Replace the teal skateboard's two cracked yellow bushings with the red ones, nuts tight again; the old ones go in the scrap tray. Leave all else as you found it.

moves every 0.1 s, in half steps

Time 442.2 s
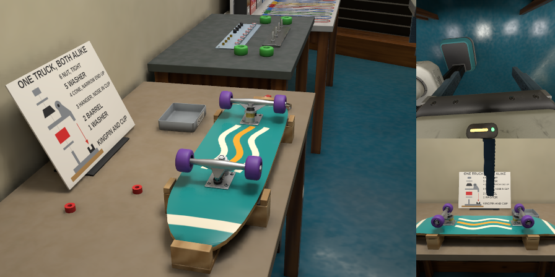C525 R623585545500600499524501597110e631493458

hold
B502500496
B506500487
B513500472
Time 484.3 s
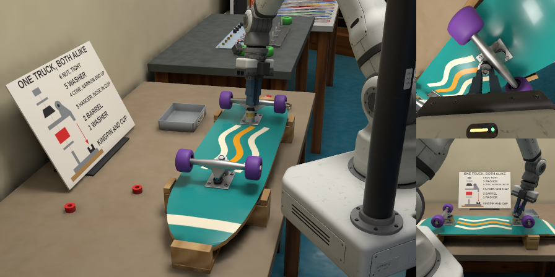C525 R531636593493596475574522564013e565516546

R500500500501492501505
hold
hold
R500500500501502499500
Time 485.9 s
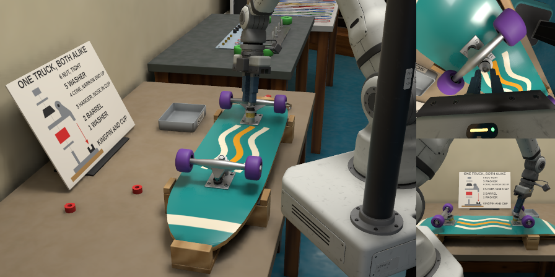C525 R529634594493597475554483417018e564515545

R499506501495568483500
R501514499497532491492
R503514497
hold
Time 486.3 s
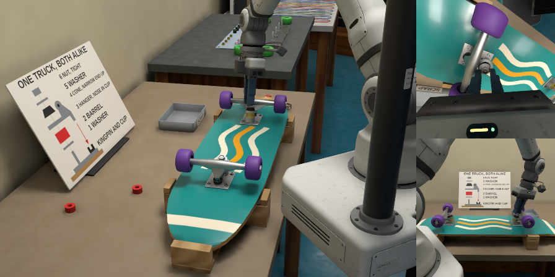C525 R529636594493597475524478406014e563516546

hold
R501502499500496500496
R501502499503462509496
R503502497507418521504
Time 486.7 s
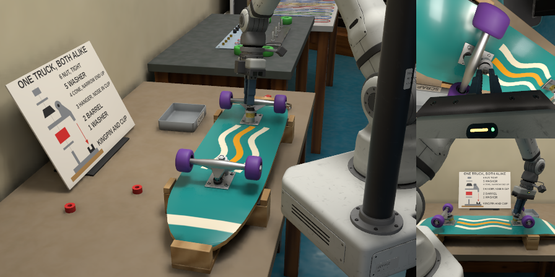C525 R529636594493597475533479408013e563516546

R504502496508390528500
R504502496510384530500
R506502497511382528500
R507502499511382528500
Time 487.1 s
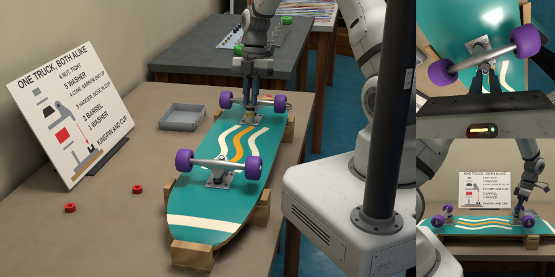C525 R529636593492597475585493448013e564515545

R506504500510382530500
R506504500510382530500
R506504503511382528500
R506504503510386527500
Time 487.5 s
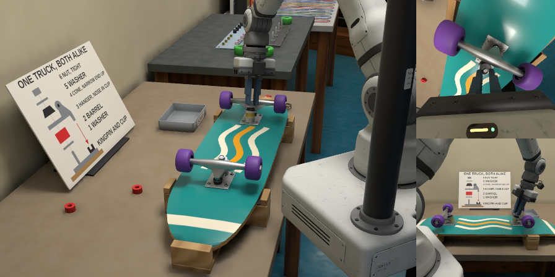C525 R531636593493597475592516536013e564515546

R503504503507418518500
R501504501504462510510
R500502500503490503505
hold
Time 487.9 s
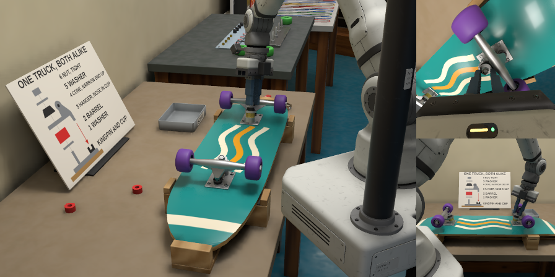C525 R531636593492597475571523566022e565515546

hold
R500500500499502499500
R500494500499526493500
R500486500495556486500
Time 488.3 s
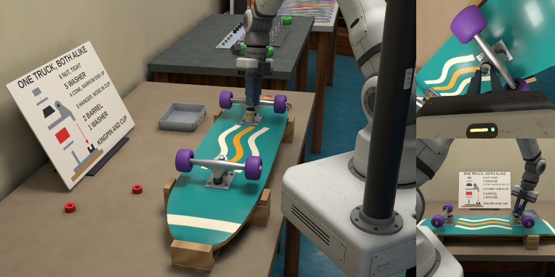C525 R531636593493597475576521562018e565515546

R499484499495580480500
R496490499492592477500
R493498498492598474500
R493500498492600474500
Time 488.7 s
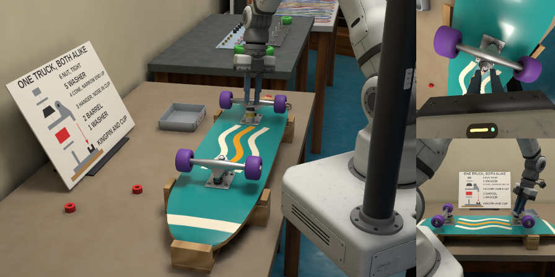C525 R530634593493597475599509506018e565514545

R494500500493600476500
R494500503493600476500
R496500504490598476500
R496500504490598476500
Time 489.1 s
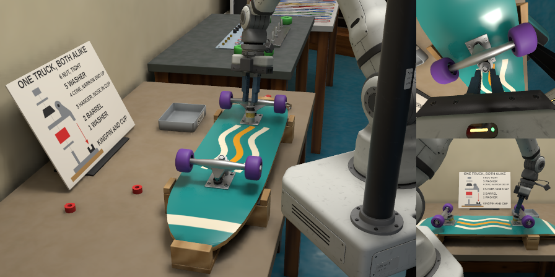C525 R529634593493597475580490441018e564515545

R496500504493600476500
R496500504493598476500
R499508501495568483500
R503516500497530491492
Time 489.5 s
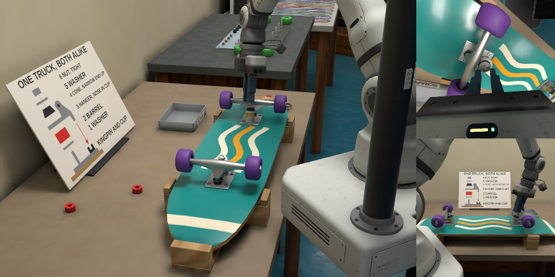C525 R528635594493597475528478406018e564516546

R503514497
hold
hold
R501504499501496501496
